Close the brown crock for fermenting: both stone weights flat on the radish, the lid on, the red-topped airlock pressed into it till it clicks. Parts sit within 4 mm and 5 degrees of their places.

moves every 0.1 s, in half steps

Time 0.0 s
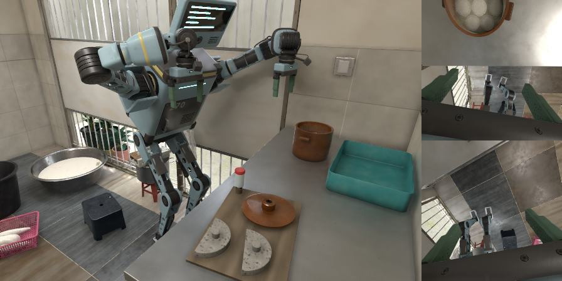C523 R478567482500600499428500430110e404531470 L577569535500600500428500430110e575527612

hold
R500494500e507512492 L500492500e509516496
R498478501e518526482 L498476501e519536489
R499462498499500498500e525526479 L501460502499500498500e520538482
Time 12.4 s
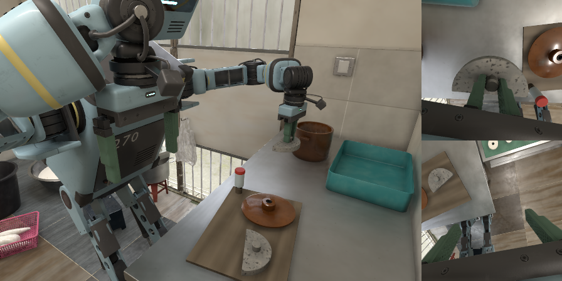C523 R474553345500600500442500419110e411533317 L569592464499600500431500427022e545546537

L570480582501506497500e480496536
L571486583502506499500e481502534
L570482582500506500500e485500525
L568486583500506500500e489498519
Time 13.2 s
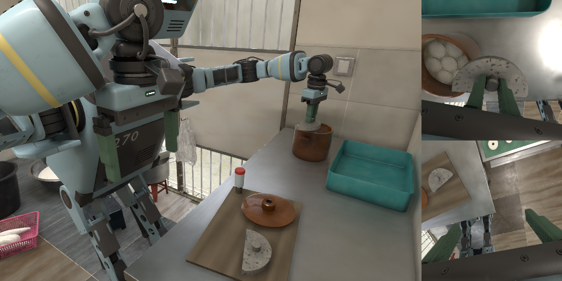C523 R474553345501600499442500419110e410533317 L597587498499600500425500434022e539546547

L560498569501504497500
L546508554502504499500
L532518534502504499500
L516514515
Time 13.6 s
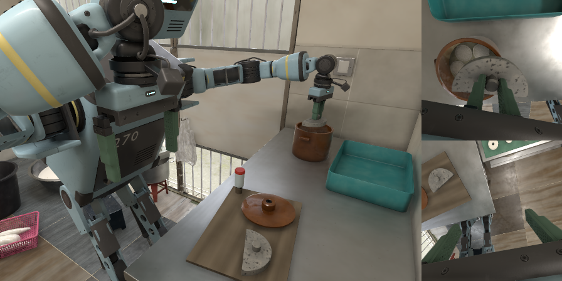C523 R474553345501600499442500419110e410533317 L610589512500600500423500436022e541547545

L504504505
hold
L499498498
hold
hold
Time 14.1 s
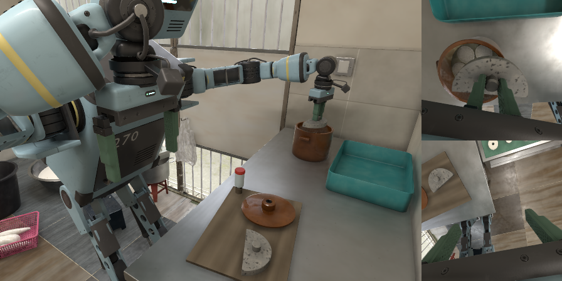C523 R474553345501600499442500419110e410533317 L610590513500600501423501436022e541547545

L512500507
L525504515498500501500
L534508519498498501500
L536510520e515494471
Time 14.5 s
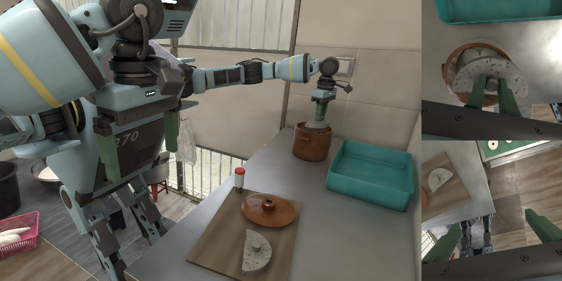C523 R474553345501600499442500419110e411533317 L614591515500600500423500436022e543547541

L527516516e511496477
L516522510
L507530505
L501534502
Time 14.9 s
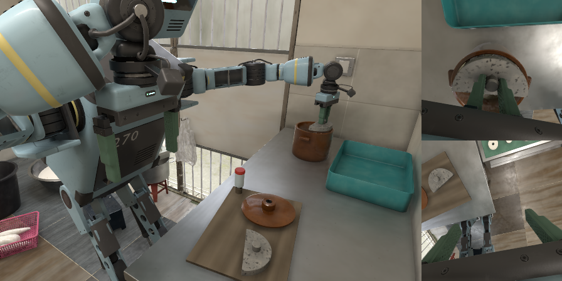C523 R474553345501600499442500419110e410532317 L619596518500600500423500436022e545547537

L499538498
L499540498
L500536500
L500532500
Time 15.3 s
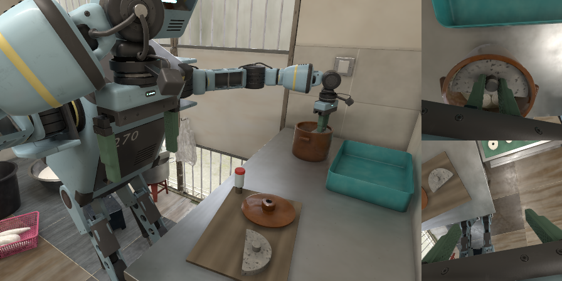C523 R474553345500600499442500419110e410532317 L619605518500600500423500436022e544551538

L498528501
L500522500
L500510500
hold
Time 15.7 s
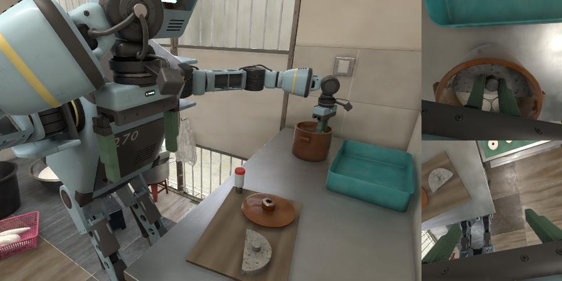C523 R474553345501600499442500419110e410532317 L619609518500600500423500436022e544552538

hold
L500504500500500500514
hold
hold
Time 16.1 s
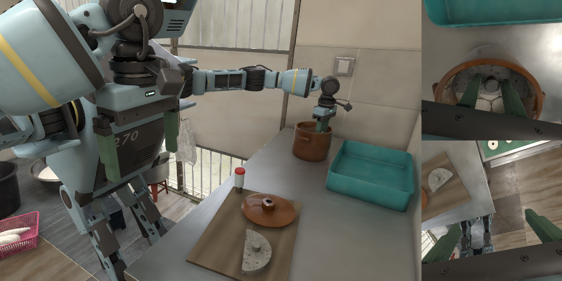C523 R474553345501600499442500419110e410532317 L619610518500600500423500436035e544553538

hold
L500496500
L500476500
L499450498500500500514
L493428490
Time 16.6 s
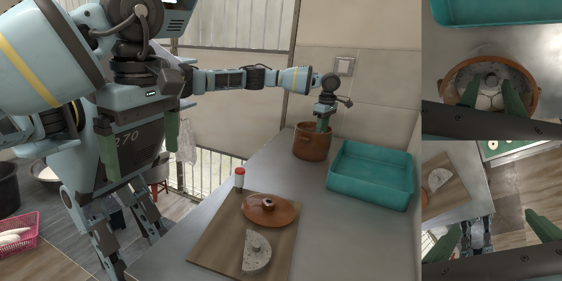C523 R474553345500600499442500419110e410532317 L619605518500600500423500436037e544551538

L483422475500498500500e498470505
L466444448e492476515
L450474424
L442498412
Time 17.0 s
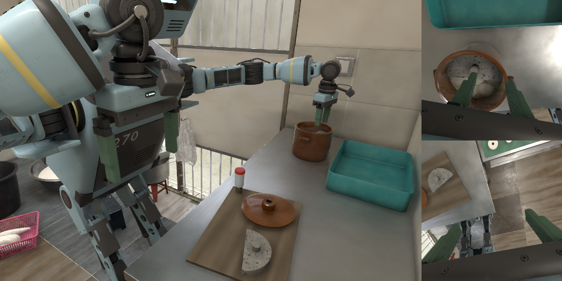C523 R474553345500600500442500419110e411533317 L612593507500600500424500435050e543547541

L442504408
L441510409498498501500
L441512409
L440512407e511498481
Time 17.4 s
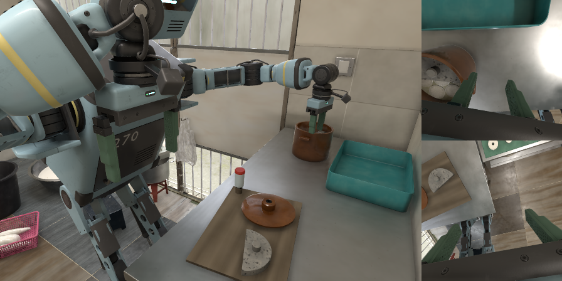C523 R474553345501600499442500419110e411533317 L600595488500600500425500434050e543548541

L442510406
L442508406500498500500
L441510409
L442512408
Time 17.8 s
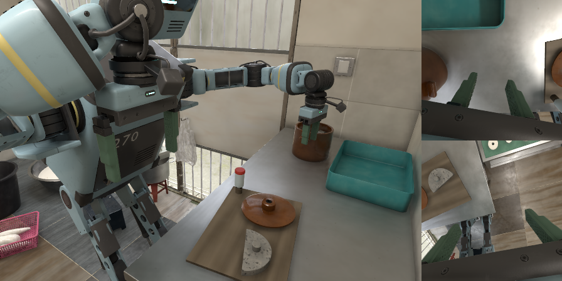C523 R474553345501600499442500419110e411533317 L586597468500600500425500434050e546548534

L442512408e518498454
L440510407e520498444
L442510408500498500500e518498440
L441512409e517502434
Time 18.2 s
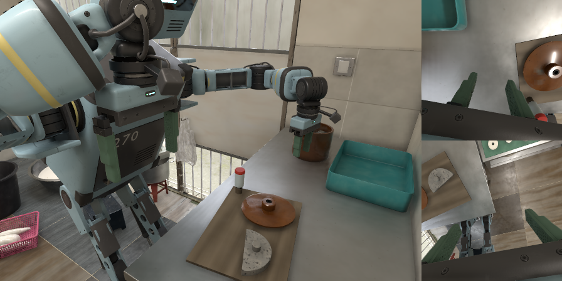C523 R474553345500600499442500419110e410533317 L574599448500600500426500433050e550548522

L442508408e516500426
L442510408e513504425
L442510408498498501500e509504422
L441510409e505502418
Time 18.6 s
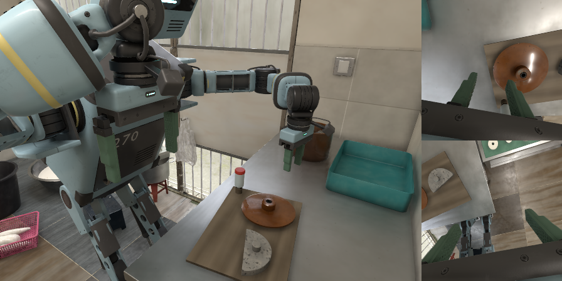C523 R474553345500600499442500419110e411533317 L561601429500600500426500432050e553549506

L441510409
L442510408
L442512408500498500500
L441510409e484502410
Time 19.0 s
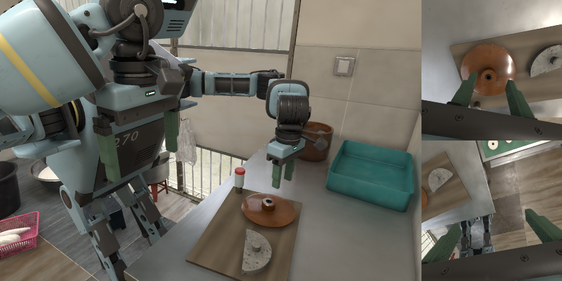C523 R474553345500600499442500419110e411533317 L548604409500600500427500432050e552550486

L441510409e477500407
L442510408e471502407
L443512410e465506408
L445512413e460506413
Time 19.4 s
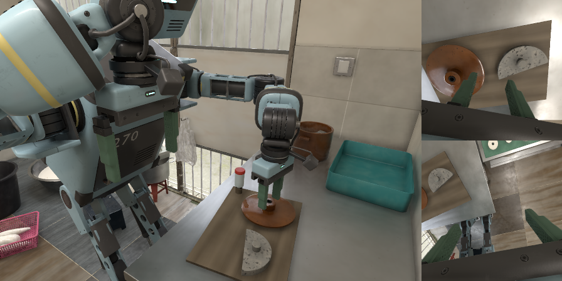C523 R474553345500600499442500419110e410532317 L537606392500600500427500432050e546550466

L449518420498498501500
L464532444
L481542469
L492532488499500498500
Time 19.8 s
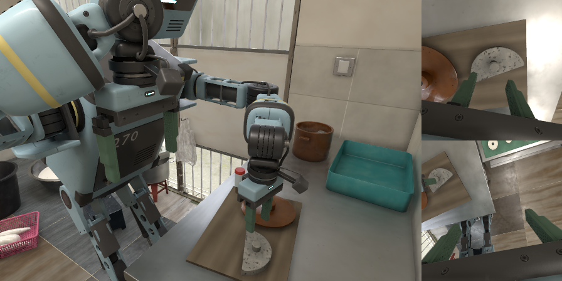C523 R474553345501600499442500419110e410533317 L527612377500600500428500431050e539554454

hold
hold
hold
L504522498
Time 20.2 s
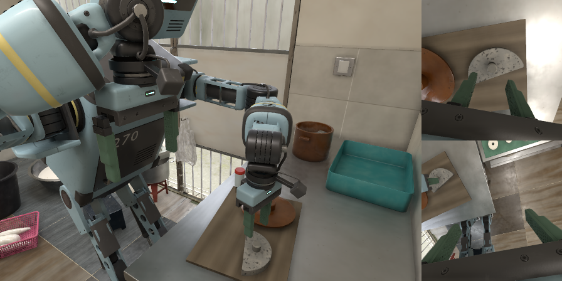C523 R474553345501600499442500419110e410532317 L527614376500600500428500431050e538555453

L505546496
L503556496
L503552496
L502542499500500500500
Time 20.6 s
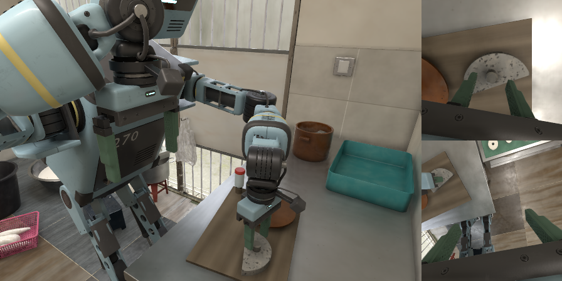C523 R474553345501600499442500419110e410533317 L527623376500600500428500431050e537561452

L500534500500500500460e496510497
L500518500500500500460
L500508500500500500460
L500502500500500500466
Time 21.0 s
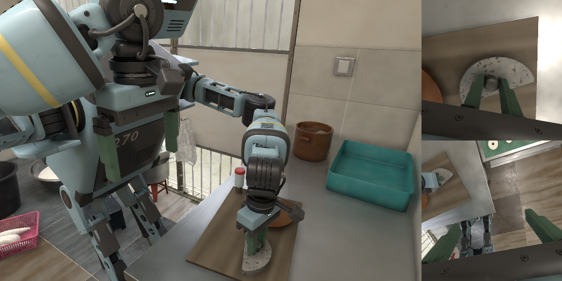C523 R474553345501600499442500419110e410533317 L528629376500600500428500431022e536562452

hold
hold
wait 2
L501482502500496500500
L502462504500492500500
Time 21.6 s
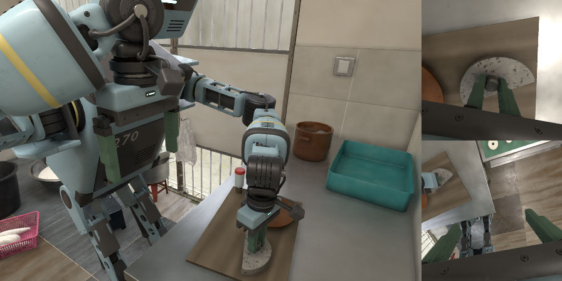C523 R474553345500600499442500419110e410533317 L528627376500600500429500429022e537562452

L510444517500482500500
L520440537500470500500
L535452563500462500500
L546466582500456500500e544480583
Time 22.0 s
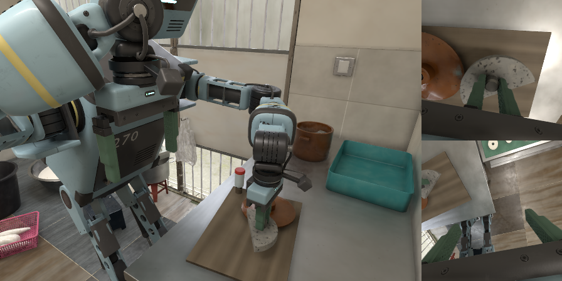C523 R474553345501600500442500419110e410533317 L533616386500600500447500415022e542557460

L551478593500454500500e542484593
L551478593500454500500e536484594
L549480594501456502500e530488594
L549478592501456502500e523488593
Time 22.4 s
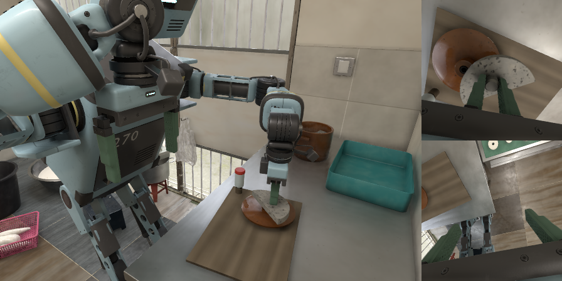C523 R474553345501600500442500419110e410532317 L544612406500600500479500402022e551554480

L549478594502454499500e516488594
L550478591502454499500e510488591
L550478591500454500500e505490593
L550478591500456500500e498490594
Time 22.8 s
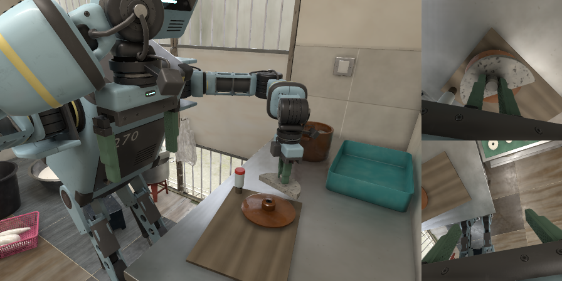C523 R474553345501600499442500419110e410533317 L555607425500600500513500401022e553551501

L549478592500456500500e494490585
L549478592500454500500e489490587
L549478594500454500500e485492580
L551478593500454500500e482492573
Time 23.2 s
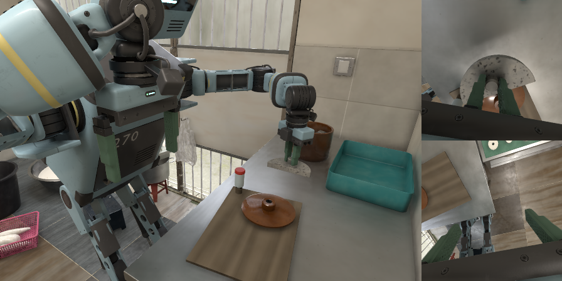C523 R474553345501600499442500419110e410533317 L565604443500600500542500409022e551550519

L549480592502454499500e478494570
L549480594502454499500e477494567
L549478594500456500500e474494566
L551478593500456500500e473496559
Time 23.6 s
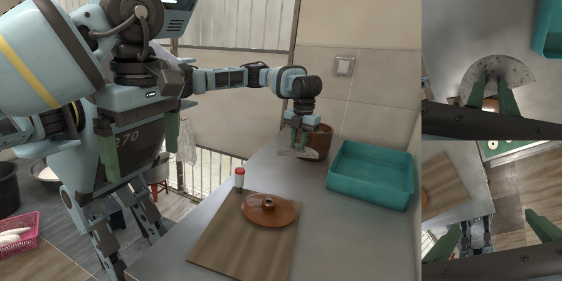C523 R474553345500600500442500419110e410533317 L576600463500600500570500428022e546548534

L550476591500454500500e475496550
L548480590500454500500e475496545
L549480592500456500500
L550476591502456499500
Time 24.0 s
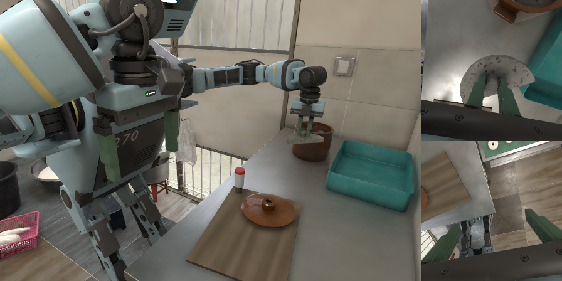C523 R474553345501600499442500419110e410532317 L588595485500600500591500459022e541548545

L551478593502454499500
L549480592500454500500
L549484592500454500500
L549488592502456499500
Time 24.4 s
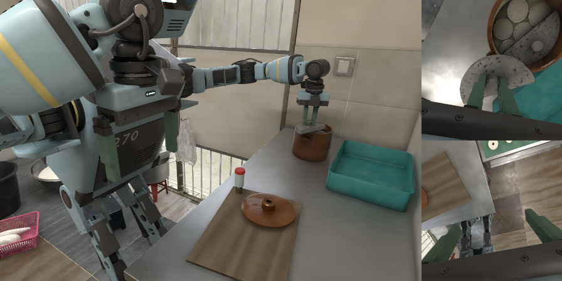C523 R474553345501600499442500419110e410532317 L599591505499600500600501493022e537548549

L549490588502458499500
L544492579500462500500
L536496565500468500500e502490499
L526498550502476499500
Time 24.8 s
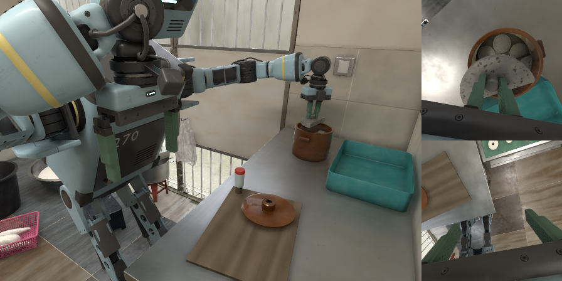C523 R474553345500600499442500419110e410533317 L608591521499600500598501519022e537547550

L516496528502486499500
hold
hold
hold
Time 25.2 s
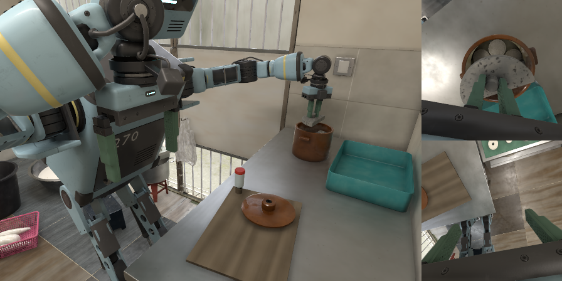C523 R474553345501600499442500419110e411533317 L609590523499600500597501523022e538546549

L494504512499500498500
L490510525
L491518527
L494524516500502500500
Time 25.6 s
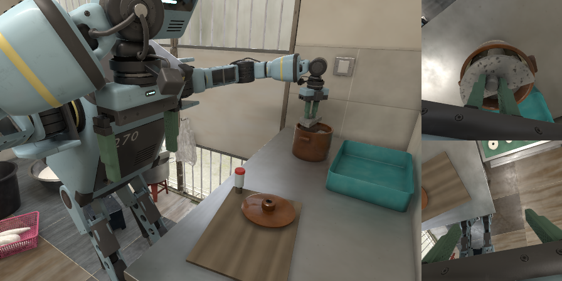C523 R474553345501600499442500419110e411533317 L608594528500600500597500523022e535548552

L496530506
L498532501
L500536500
L500540500
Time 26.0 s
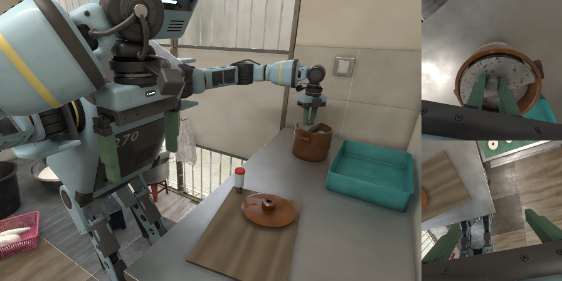C523 R474553345501600499442500419110e411533317 L608601528500600500597500523022e535549553

L500538500
L500534500
L500526500
L500520500
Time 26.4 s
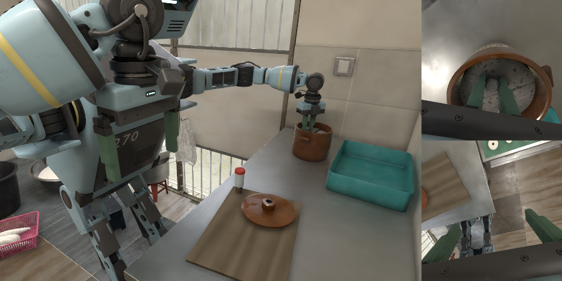C523 R474553345501600499442500419110e411533317 L608609528500600500597500523022e534551553

L499510498
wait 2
L500502500
L500504500500500500514
hold
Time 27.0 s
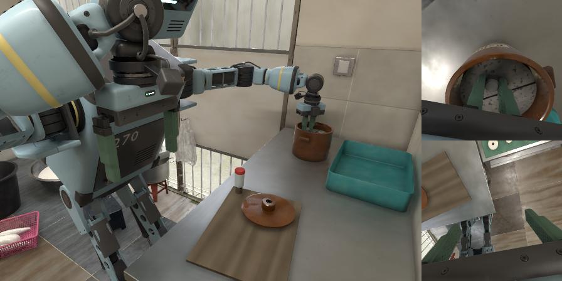C523 R474553345501600499442500419110e411533317 L608609528500600500597500523022e535551553

hold
hold
L500496500
L500476500
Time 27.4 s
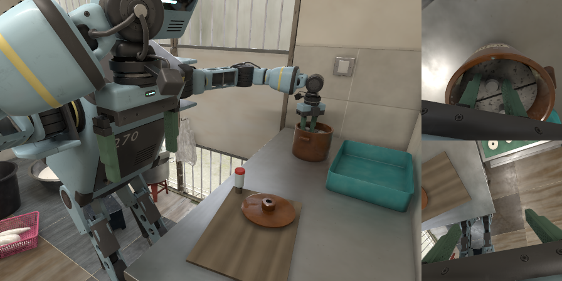C523 R474553345501600499442500419110e411533317 L608609528500600500597500523036e534551553

L499450498500500500534
L494430492500506500500
L487424477500514500500
L472444451500520500500
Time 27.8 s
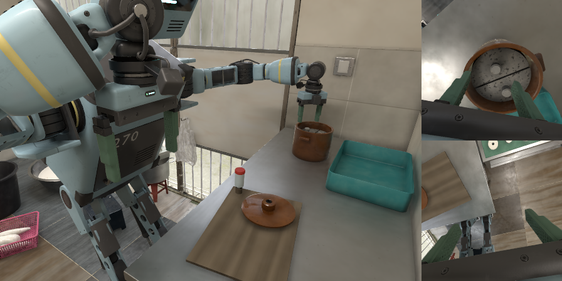C523 R474553345501600499442500419110e411533317 L606595524501600500599499516070e534549554

L457474423500522500500
L449498411500522500500
L447508408500522500500e504496498
L447512408500522500500e510494489
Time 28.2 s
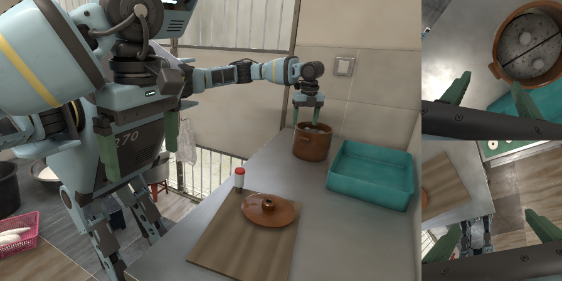C523 R474553345500600499442500419110e411533317 L596594508501600500600499501070e534549554

L449512407498524501500
L449514407499524503500
L449514407501522502500
L447514408500522500500
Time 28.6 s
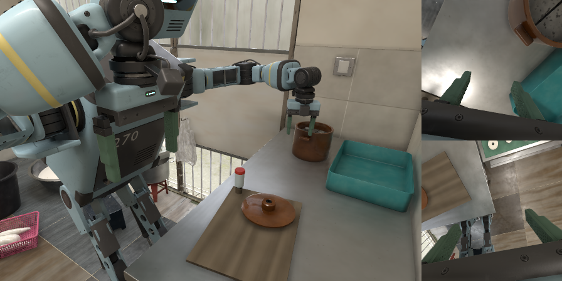C523 R474553345500600499442500419110e410532317 L583597486500600501598500482070e537549549

L447514408498522501500
L448512410498522501500e528496456
L449512407500524500500e530494448
L449512407500524500500e530496443
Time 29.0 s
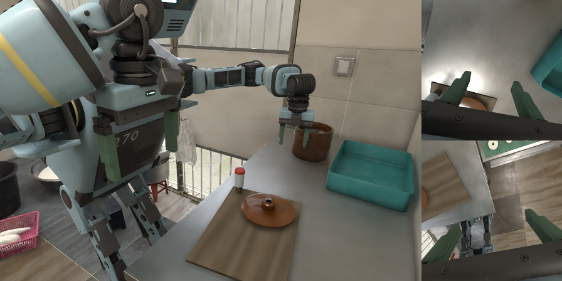C523 R474553345500600499442500419110e410532317 L572600466501600500594500465070e543548540

L447514408500522500500
L447512408498522501500
L450514409498522501500
L450514409500522500500
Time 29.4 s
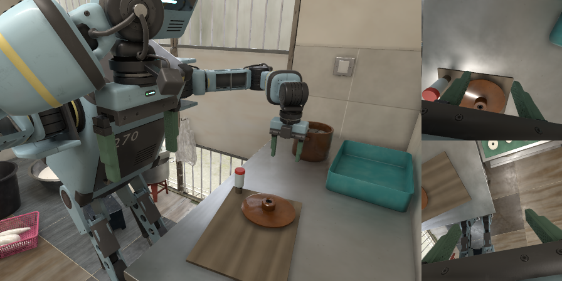C523 R474553345501600499442500419110e411533317 L560603446500600500587500450070e549549526

L449512407500522500500e521500414
L447512408500522500500e516498413
L448512410498524501500e511502413
L450516413498522501500e506506411
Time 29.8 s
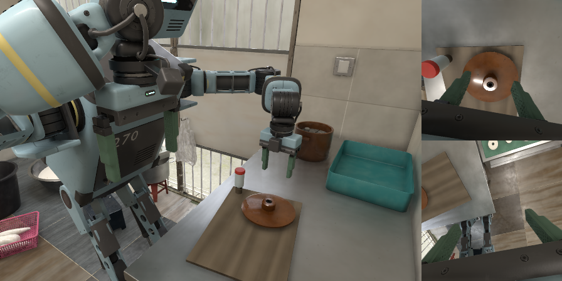C523 R474553345500600499442500419110e410532317 L549606427500600500577500436070e553549507

L456522421500520500500
L469532444500516500500
L483544470500514500500
L495530489
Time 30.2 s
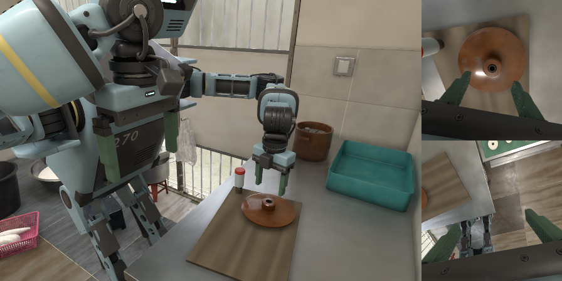C523 R474553345500600499442500419110e410532317 L543613417500600501569500428070e553553493

L499510498
hold
hold
L503522505
L506544508498500501500
